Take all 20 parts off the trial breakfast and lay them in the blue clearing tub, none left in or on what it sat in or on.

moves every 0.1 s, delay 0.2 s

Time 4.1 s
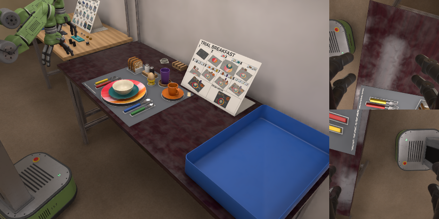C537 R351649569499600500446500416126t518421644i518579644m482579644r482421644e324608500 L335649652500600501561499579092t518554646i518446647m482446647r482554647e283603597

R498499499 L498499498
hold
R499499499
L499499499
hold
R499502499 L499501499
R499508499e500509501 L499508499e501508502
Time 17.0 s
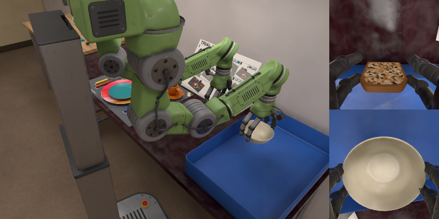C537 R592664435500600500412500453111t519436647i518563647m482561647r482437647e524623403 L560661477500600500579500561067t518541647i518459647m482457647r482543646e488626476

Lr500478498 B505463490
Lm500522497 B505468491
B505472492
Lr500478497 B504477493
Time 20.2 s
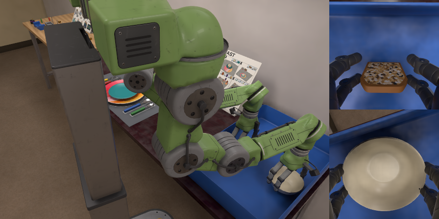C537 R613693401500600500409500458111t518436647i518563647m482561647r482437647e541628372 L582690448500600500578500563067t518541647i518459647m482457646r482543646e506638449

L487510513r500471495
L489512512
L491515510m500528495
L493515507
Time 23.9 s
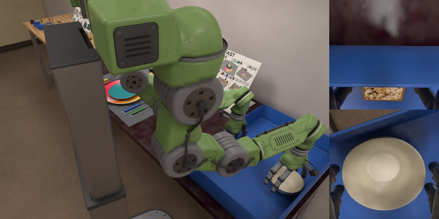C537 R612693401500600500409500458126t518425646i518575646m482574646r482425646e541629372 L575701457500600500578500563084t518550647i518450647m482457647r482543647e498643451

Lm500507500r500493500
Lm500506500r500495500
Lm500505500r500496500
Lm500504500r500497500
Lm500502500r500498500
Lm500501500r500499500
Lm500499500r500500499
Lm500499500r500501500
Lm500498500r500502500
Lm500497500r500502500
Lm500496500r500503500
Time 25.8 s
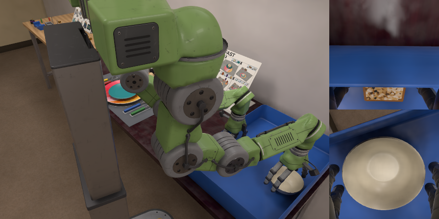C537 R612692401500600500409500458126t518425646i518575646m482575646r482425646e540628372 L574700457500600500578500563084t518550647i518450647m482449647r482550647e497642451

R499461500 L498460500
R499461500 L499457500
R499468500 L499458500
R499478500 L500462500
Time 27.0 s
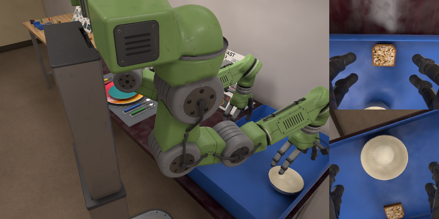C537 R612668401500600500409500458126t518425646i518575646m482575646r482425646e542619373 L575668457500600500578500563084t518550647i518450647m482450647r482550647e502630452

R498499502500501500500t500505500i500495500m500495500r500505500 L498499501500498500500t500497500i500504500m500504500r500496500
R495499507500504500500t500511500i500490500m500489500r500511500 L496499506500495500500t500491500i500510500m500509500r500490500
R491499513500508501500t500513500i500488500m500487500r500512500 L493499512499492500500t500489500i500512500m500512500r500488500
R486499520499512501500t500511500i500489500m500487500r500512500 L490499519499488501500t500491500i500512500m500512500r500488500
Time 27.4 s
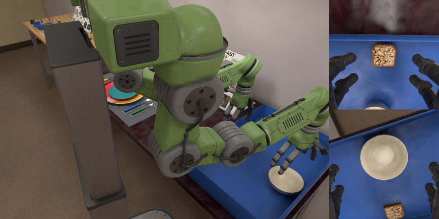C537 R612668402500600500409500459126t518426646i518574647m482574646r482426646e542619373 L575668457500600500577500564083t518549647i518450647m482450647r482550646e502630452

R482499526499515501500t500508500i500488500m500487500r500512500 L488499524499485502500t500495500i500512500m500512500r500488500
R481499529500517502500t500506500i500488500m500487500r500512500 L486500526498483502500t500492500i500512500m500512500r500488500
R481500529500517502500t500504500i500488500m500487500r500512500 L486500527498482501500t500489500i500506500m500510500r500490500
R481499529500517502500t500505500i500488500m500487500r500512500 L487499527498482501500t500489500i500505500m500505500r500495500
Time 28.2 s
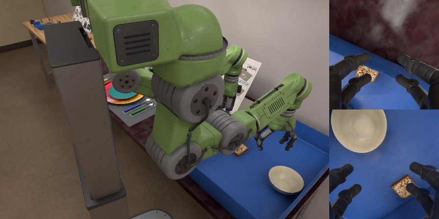C537 R599668423496600500400496501081t518447646i518545647m482542646r482456647e538614379 L565668477498600494542507591039t518527647i518472647m482472647r482527647e497630458

R481500529501517502500t500509500i500488500m500495500r500511500 L486500526498483501500m500499500
R480500528501518502500t500510500i500495500m500495500r500505500 L486500526498483501500
R481499528501517502500t500512500i500495500m500497500r500505500 L486499526498482500500
R481499529502517502500t500512500 L486499526498482500500
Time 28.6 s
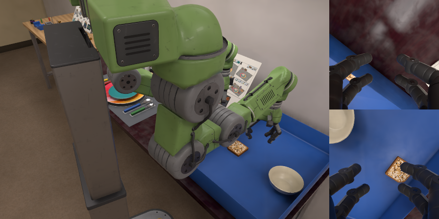C537 R590668436492600502404492528055t518460646i518531647m482529646r482469647e537611384 L559668489499600490516510598036t518526647i518474647m482474647r482526646e494630462

R481499528502517502500t500502500i500492499m500494499r500508499 L487499526498482500500
R481499528502518501500t500499500i500499500m500500501r500501500 L487499526498482500500
R481500528502518501500t500502500i500501500m500501500r500499500 L487499526498483500500
R481499528502517502500m500502500 L487499524499484500500
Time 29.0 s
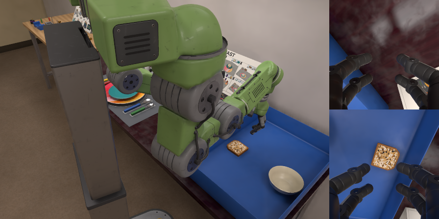C537 R582668449491599505416489553038t518472646i518526647m482526646r482475647e536609389 L554668501502599486488514598036t518526647i518474647m482474646r482526647e493630466

R481499528502517502500 L488499521499486499500
R481499528502517501500 L491499515499489499500
R481499527502517501500 L495499509500493500500
R482498525502517501500 L497499503
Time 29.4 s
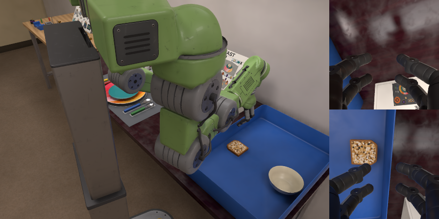C537 R574668463491599510433486573036t518474646i518526647m482526646r482474647e534607394 L548668512506599484464517592036t518526647i518474647m482474646r482526647e491630471

R484499522502514501500
R488500516502510501500
R492499509502507500500 L500499498500500500500
R496499503
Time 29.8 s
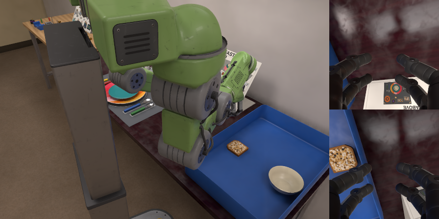C537 R566668475492599514453484587036t518474646i518526647m482526646r482474647e532606399 L547668515507599484459517589036t518526647i518474647m482474646r482526647e491630472

hold
hold
hold
hold
hold
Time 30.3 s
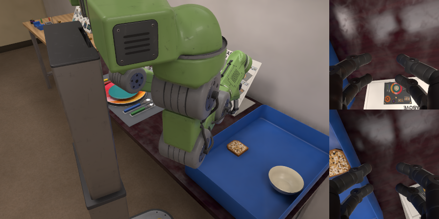C537 R564668477493599516459483590036t518474646i518526647m482526646r482474647e531606400 L547668514507598484459517589036t518526647i518474647m482474646r482526647e491630472

R500500498 L500499498
Le496482495
R500499498 Le496481495
R500499498 L499499498
hold
B500501500
B497505502
B493513506
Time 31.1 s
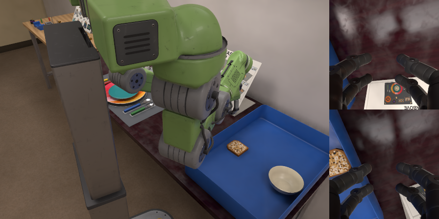C537 R565668477493598516459483589036t518474646i518526647m482526646r482474647e532606399 L547668514507598484459517589036t518526647i518474647m482474646r482526647e491630472

B488522509
B484529512
B480536515
B477543518
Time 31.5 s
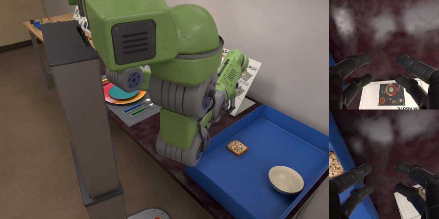C537 R560668481492598516458482589036t518474646i518526647m482526646r482474647e527606404 L542668518507599485457517589036t518526647i518474647m482474646r482526647e485630476

B474548520
B472551522
B470554523
B469556523
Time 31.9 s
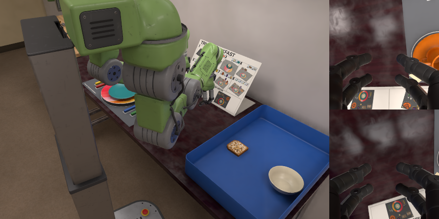C537 R537668499492598515453483586036t518474646i518526647m482526646r482474647e509606419 L517668534508599485453517586036t518526647i518474647m482474646r482526647e464630488

B468558524
B468557524
B469555524
B471553523
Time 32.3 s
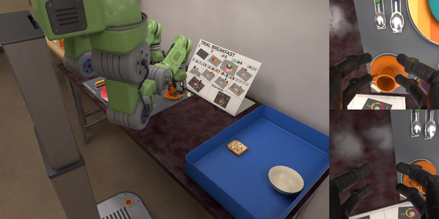C537 R507668520491598515447483583036t518474646i518526647m482526646r482474647e485606438 L484668554509598485446517583036t518526647i518474647m482474646r482526647e434630504

B473549520
B476544518
B479538516
B483532514
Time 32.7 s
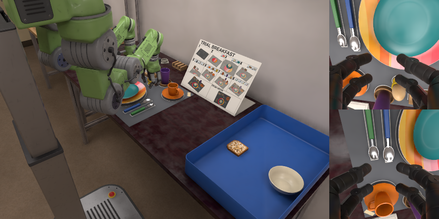C537 R475668538490599514441483579036t518474646i518526647m482526646r482474647e460606455 L451668570511598486441518579036t518526647i518474647m482474646r482526647e405630517

B487524510
B491516507
B496508503
hold
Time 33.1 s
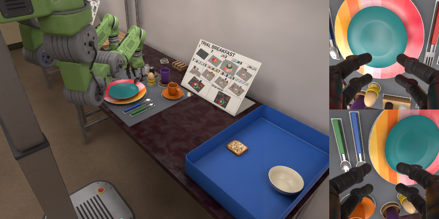C537 R456668548490599513438483576036t518474646i518526647m482526646r482474647e444606464 L430668579511598486438518576036t518526647i518474647m482474646r482526647e387630524

hold
hold
hold
hold
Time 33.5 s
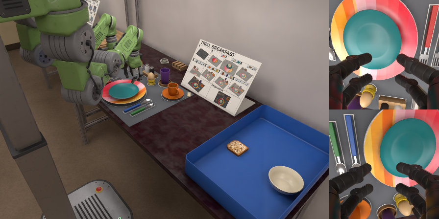C537 R454668549489598513437483576036t518474646i518526647m482526646r482474647e442606465 L428668580511599487437517576036t518526647i518474647m482474646r482526647e384630525

R492506501 L492506501
R488515502 L488514502e495506498
R487527503e498503502 L487527503e493509496
R488537502500499500500e498499503 L489538502e493515495
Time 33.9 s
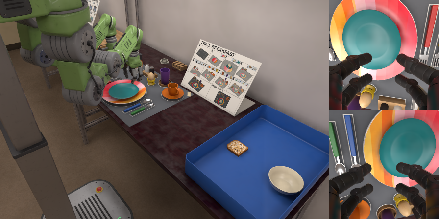C537 R453669549489599513437483576036t518474646i518526647m482526646r482474647e442606465 L427669580511598486437517576036t518526647i518474647m482474646r482526647e384631525

R493540500 L493540501
R498537500 L497536500
R500528500 L500527499
R500519498 L500518498
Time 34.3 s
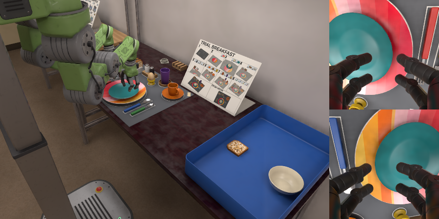C537 R448684550489599512437484576036t518474646i518526647m482526646r482474647e440608468 L422684582511598486437518576036t518526647i518474647m482474646r482526647e381637523

R499513498 L500513498501499499500
R499512499 L501511497
R497510502 L502509495
R496508503 L504508494
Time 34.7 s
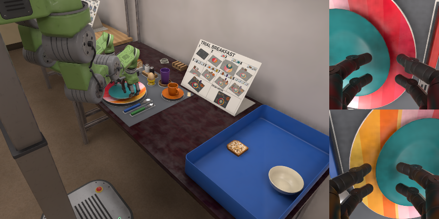C537 R448694551489599513437483576036t518474646i518526647m482526646r482474647e440612469 L422694582511598486437518575036t518526647i518474647m482474646r482526647e380640522

R495506505 L505506492
R494504506 L505504492
L503502494t500501500
R498499500 L501500497
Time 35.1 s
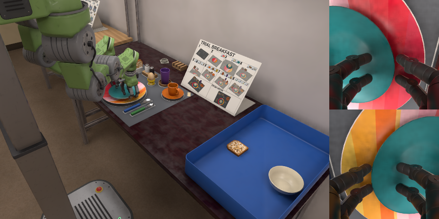C537 R446698553489599513437483576036t518474646i518526647m482526646r482474647e440613472 L424698580512598487437518575035t518525646i518474647m482474646r482526647e380642520

Lt500501500
Rr500501500
Rt500501500
Lr500499500
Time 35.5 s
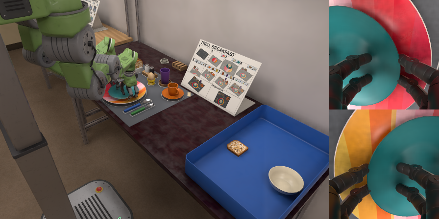C537 R445699554489599513437483576037t518473647i518526647m482526646r482473647e440613473 L425699579512598487437518575036t518526646i518474647m482474646r482527647e380642519

R500499500
Rt500502500r500502500
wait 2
Rt500501500i500494500m500495501r500501500 Li500506500m500505500
Ri500489500m500490501 Li500511500m500511500
Ri500488500m500489500 Li500512500m500511500
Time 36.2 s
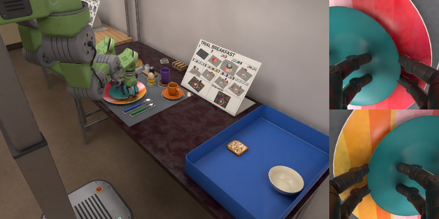C537 R446699554489599513437483576037t518473647i518526647m482526646r482473647e440613473 L425699579512598487437518575036t518526646i518474647m482474646r482527647e380642519

Rt500504499i500499499m500499499r500505499 Lt500499500i500501500m500500499r500497500
R499495499t500508498i500498498m500497498r500510498 L500495499t500495499i500502498m500501498r500492498
R499487499t500511497i500494496m500494496r500515496e499503496 L500488499t500491498i500506496m500505497r500487496
R500477500t500510497m500492496r500513496e499506494 L500478498t500490497i500509496m500509497r500487496
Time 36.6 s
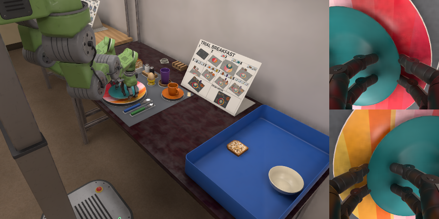C537 R446699554489599513437483576027t518474647i518517646m482518646r482474647e440613473 L425699579512598487437518575027t518526647i518483647m482482646r482526647e380642519

R500469499t500510497i500491497m500491497r500511497e499501494 L501469498t500489497i500509497m500509498e501495503
R499462500m500495499 L501463497t500491498i500505499r500491498
R498459500t500508498m500498500 L501459497t500491498i500502500m500503500
R501457498t500508498m500500501r500508497 L504458494t500491498r500491498
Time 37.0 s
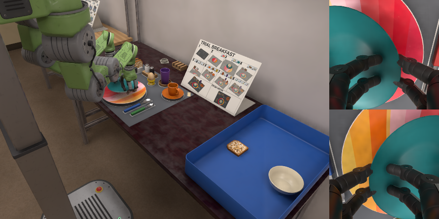C537 R446688554489599513437483576013t518481645i518510643m482510642r482483645e439614470 L425688579512598487437518575014t518521645i518491643m482489643r482518645e380640520

R506459492 L509460489
R514467483 L517468479
R523481472 L527482468
R530492464 L534493460
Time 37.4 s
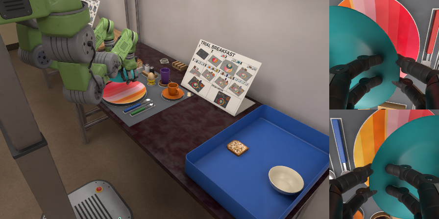C537 R448671551489598514437483575012t518481645i518509643m482509643r482484645e440608467 L427671577512598487437518575012t518519646i518491643m482490643r482517645e382634521

R532497461e507509473 L536497457
R532498462 L535499457
R532499462 L535500458
R532498462i500496499m500501501r500508498 L535499459
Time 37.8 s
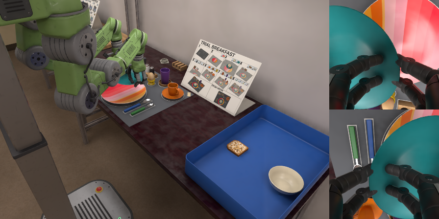C537 R462668535489598514437482575012t518481645i518509643m482509643r482484645e442610456 L441668561512599487437517575012t518520646i518491643m482490643r482517645e384633516

R531499462 L534499458
R531499462e505522484 L534499458e509485490
R531499463e505530487 L534499459e510480489
R529500466 L532499462e513492493
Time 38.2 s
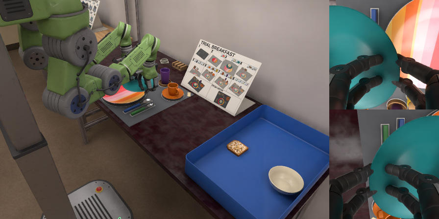C537 R477668519489598514437482575011t518481645i518509643m482509643r482484645e444611445 L455668544511599487437517576013t518520646i518491643m482490643r482517645e389636512

R524501471 L527500467
R518499478 L521499474
R511499486 L514498481t500491497m500499501
R505499492 L508498488
